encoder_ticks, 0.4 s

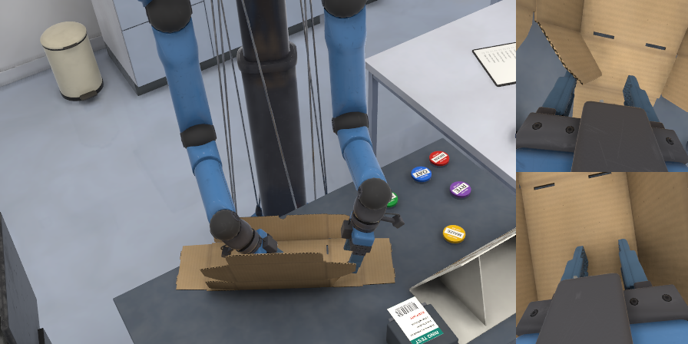R joints -15 6 86 35 -81 -76, 458 19 21, 2 58 -81, 100 -2 1, 44. L joints 5 3 102 16 -102 -93, 464 194 60, 6 -26 -96, -100 1 -7, 65. Torso joints 704. Base. Camera 1525 111 1412, -72 -8 -69, -1 99 -11
1872,2113,3022,2441,1122,1185,44,2110,2087,3203,2226,882,992,65,704,0,0,2048

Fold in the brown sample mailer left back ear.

1866,2112,3004,2436,1135,1179,45,1968,2039,3251,2157,938,1106,30,702,0,0,2048
